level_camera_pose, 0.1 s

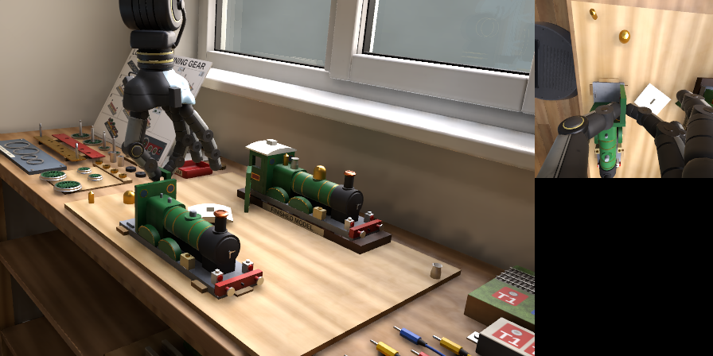R -170 277 892, 6 100 5, 75 -7 66, 3, tips 0 -16 175, 30 95 176, 0 11 177, -30 95 176. Camera 397, 2 30 95, 100 -7 0
R458569473506600505575493566003t500500500i500500500m500500500r500500500

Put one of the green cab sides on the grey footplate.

R458569473502600503576496565000t500511496i500501500m500482492
